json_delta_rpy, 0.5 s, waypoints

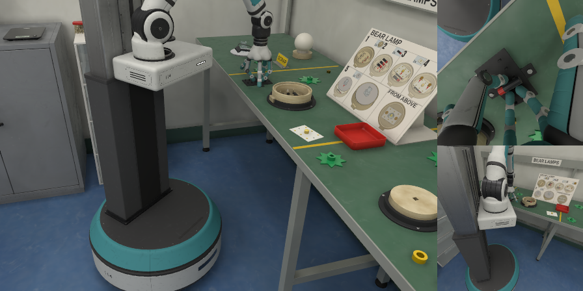R 242 446 818, 0 1 -100, 64 76 1, 22, tips 0 -20 146, 113 -37 129, 11 15 146, -12 16 146, -113 -36 129. Base. Camera 971 -932 1387, -48 71 -51, 82 57 2

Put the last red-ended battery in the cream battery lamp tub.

{"arm": {"position": {"x": -0.1, "y": -1.0, "z": -2.2}, "rotation": {"roll": -0.1, "pitch": 0.1, "yaw": 0.0}, "grip": 0.09, "thumb": {"thumb_x": 0.0, "thumb_y": 4.3, "thumb_z": 0.0}, "index": {"index_x": 0.0, "index_y": -0.1, "index_z": -0.1}, "middle": {"middle_x": 0.8, "middle_y": 0.3, "middle_z": 0.0}, "ring": {"ring_x": 4.5, "ring_y": -5.6, "ring_z": 0.0}, "little": {"little_x": -0.3, "little_y": 0.1, "little_z": -0.4}}}
